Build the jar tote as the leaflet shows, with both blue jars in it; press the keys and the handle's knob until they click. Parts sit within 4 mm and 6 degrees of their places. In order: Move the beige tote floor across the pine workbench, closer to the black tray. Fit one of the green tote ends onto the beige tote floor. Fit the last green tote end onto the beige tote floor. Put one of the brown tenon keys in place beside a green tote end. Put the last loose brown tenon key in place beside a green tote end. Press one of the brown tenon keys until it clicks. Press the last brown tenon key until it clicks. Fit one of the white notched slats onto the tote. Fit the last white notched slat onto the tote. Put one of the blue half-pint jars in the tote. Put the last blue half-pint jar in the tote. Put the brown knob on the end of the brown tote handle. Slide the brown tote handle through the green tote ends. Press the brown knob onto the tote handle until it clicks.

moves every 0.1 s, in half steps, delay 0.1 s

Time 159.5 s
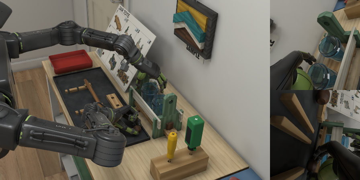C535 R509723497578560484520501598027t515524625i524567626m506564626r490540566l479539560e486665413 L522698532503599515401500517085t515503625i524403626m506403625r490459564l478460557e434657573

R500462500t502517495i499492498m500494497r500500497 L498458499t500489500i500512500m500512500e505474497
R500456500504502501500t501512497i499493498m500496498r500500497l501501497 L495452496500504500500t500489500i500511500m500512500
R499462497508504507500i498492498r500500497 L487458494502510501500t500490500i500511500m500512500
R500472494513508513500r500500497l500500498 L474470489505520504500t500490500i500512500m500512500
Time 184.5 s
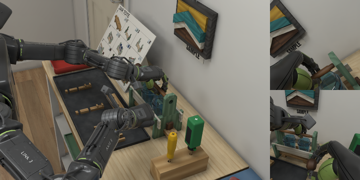C535 R509689472491582557590482539024t516527624i523567625m506564625r490543556l478542551e463655363 L531688513538591518418542460010t515468624i524443626m506443625r490457555l478458550e444668553

hold
R506498502498502506500
R517498506494502513500
R537498514489502520500
R553500524486504525500
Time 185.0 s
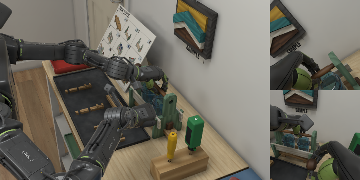C535 R511689472488582556591487539024t516527624i523567625m506564625r490543556l478542551e465654364 L531687513538591518419542460010t515468624i524443626m506443625r490457555l478458550e444669553

R563500533485504527500
R568498537486504529500t502513496
R573496535488504530500
R575496529492504531500
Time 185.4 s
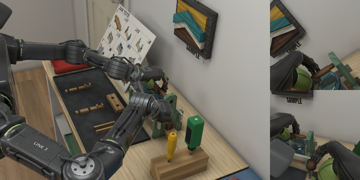C535 R523690478472584547592510537024t516527624i523567625m506564625r490543556l478542551e476652379 L531688513538591518419542460010t515468624i524443626m506443625r490457555l478458550e444669553

R572496524492506529500t501515496i499489497m500496499
R565496519494506523500t501513497i499490497m500497499
R549496516495504515500
R534498513497502509500t502512497i498491497 Lt503480493i497513495m500508496
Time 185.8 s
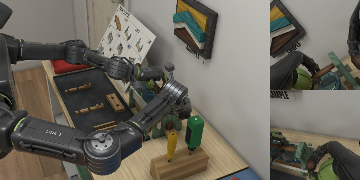C535 R538689483455578544589532533023t515527624i524566625m506564625r490543556l478542551e485652398 L531688513538591518419542460010t515468624i524443626m506443625r490457555l478458550e444669553

R522498511
R516500509
R508500507
hold
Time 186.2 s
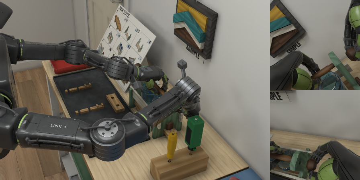C535 R544688486452577543587536532024t516527624i523567625m506564625r490543556l478542551e487651408 L531688513538591518419542460010t515468624i523443626m507443625r490457555l478458550e444668553

hold
hold
R496496501 L499498496
R495494503499498497500 L501498490500502500500
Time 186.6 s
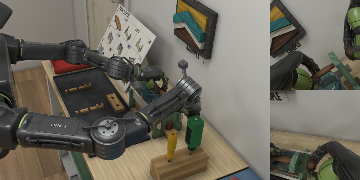C535 R545689486452577543588536532024t516527624i523567625m506564625r490543556l478542551e487651408 L531687513538591518418542460010t515468624i523443626m507443625r490457555l478458550e444668553

R495492503 L502498486
R493494502498498499500 L504498489
R493494502498498499500 L504498487
R493494502496498499500 L504496487
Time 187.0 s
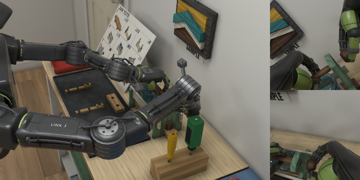C535 R544688486453578542587536533024t516527624i523567625m506564625r490543556l478542551e487651408 L533688510538591518418542461010t515468624i523443626m507443625r490457555l478458550e445668551

L504496489
L502496488
L502498486
L504498489
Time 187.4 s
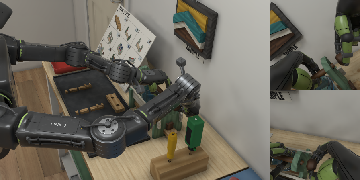C535 R544688486453578540587536533024t516527624i523567625m506564625r490543556l478542551e487650408 L534688507538591518418542461010t515468624i523443626m507443625r490457555l478458550e446668548

hold
hold
hold
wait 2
R494498506t502518495i498488497m500494498 Lt503472488i497517492m499511494l500500501
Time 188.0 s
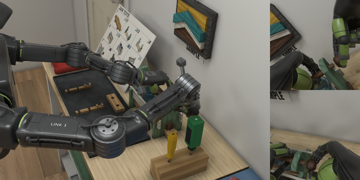C535 R544688486453578540587536533024t516527624i523567625m506564625r490543556l478542551e487650408 L535688506538591518418542461010t515468624i523443626m507443625r490457555l478458550e447668546

R492498510t502520494i498487496 Lt504470487i497518491m499512494
R492498512 Lt504470487
R492498512
R490496511502500501500
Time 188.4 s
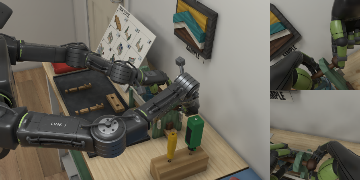C535 R543688488453578540587536533023t516527624i523567625m506564625r490543556l478542551e487650409 L535688506538591518418542461009t516467624i526444625m507443625r490457556l478458551e447668546

R490496511 L496496499500500500500t503469487i493518492l501500500
Rm500493497
R497498503
L497496501
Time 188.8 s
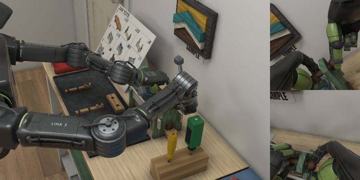C535 R542688490452578541587536533023t515527624i523566625m506564625r490543556l478542551e487650409 L535688506538591518418542460008t515467624i522444625m507443625r490457556l478458551e447668545

hold
hold
R495498503
R494498506 L498496499
R493496508
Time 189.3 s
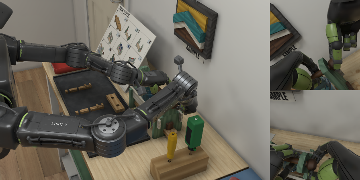C535 R542688490452578541587536533023t515527624i523566625m506563625r490543556l478542551e487651409 L535688506538591518418542461008t515467624i521444625m507443625r490457556l478458551e447668545

R493496508 L499496497
R493496508t503521493
R492498510t503524492i498485495m499492497e502492507 L497494495
Rt504527490i498484494m499490496e502492507
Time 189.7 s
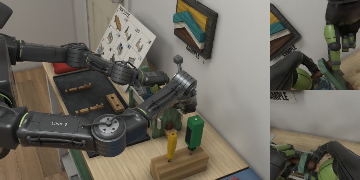C535 R542688491453578541587536533023t515527624i523566625m506563625r490543556l478542551e487650410 L535688506537591519418542460008t514467624i521444625m507443625r490457556l478458551e447668545

Rt504528490i498483495
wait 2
R495498503 L495494496
R496498499 L494494498
R497498497 L493496502
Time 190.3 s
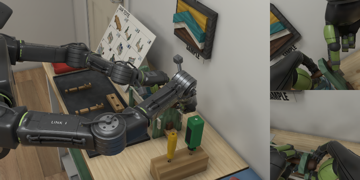C535 R542688491453578541587536533022t515527624i523566625m505563624r490543556l478542551e487649410 L535688506537591519418542460008t514467624i521444625m507443625r490457556l478458551e447668545

R497498495 L494496504t505470487i499518492
R499498496
R499498496498500499500
hold
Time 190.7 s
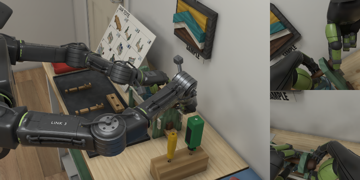C535 R542688490452578541587536533022t516528624i524566625m505562624r490543556l478542551e487649409 L535688506538591518418542460008t516467624i525444625m507443625r490457556l478458551e447668546

hold
R497498501t502522493i498486496m500494498 L496494501t501477491i495513494m498508496
R496498505t500508498i499495499m500498499 Lt500493498i498504499m499503499
Rt500499500i500501500m500501500 L496490499t500503500i501498500m501498500
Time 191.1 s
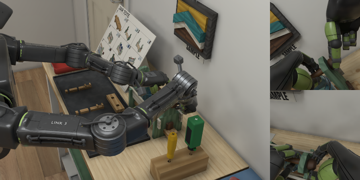C535 R542687490452578540587536533022t516527624i524566626m505562624r490543556l478542551e487649409 L535689506537591518418541460006t516465624i525445625m506444625r490457556l478458551e446668546

Rt500497500i500503500m500503500 Lt501505500i502496500m501496500
Rt500496500i500505500m500505500 Lt501505500i501495500m501494500
Rt500490500i500512500m500515501r500498503l500499504 Lt500511500i499487500m500486500r500502504l501502502
Rt499492500i500509500m501513501r500497504l500499503 Lt499509500i499488500m499489500l500501503
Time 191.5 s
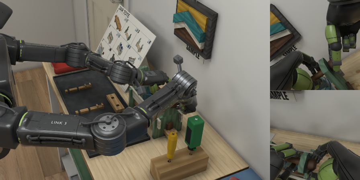C535 R542688490452578540587536533031t516523624i524571626m505567624r490543556l478542551e487649410 L534687505538591518418542461018t517472624i526439625m508438625r490457556l478458551e447668546

Ri500504499m501508500r500498506l501498505 Lt499504500i498492500m499494500r500502507l500502506
Rl500500503 Lt499499500r500500504
R496496501i500499500l500501503 Li499500500r500500504l500500503
Rr500500502l500500502 Ll501500502
